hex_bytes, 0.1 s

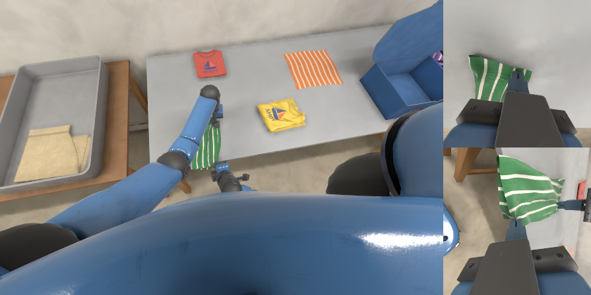R -19 778 255, -24 72 65, -11 -69 72, 2. L -40 775 481, 2 100 8, 100 -2 6, 2. Base. Camera 1594, 0 92 40, 100 0 0

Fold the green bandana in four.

7FF7F98037E77FC7F98DD800800800800800800F60800800800
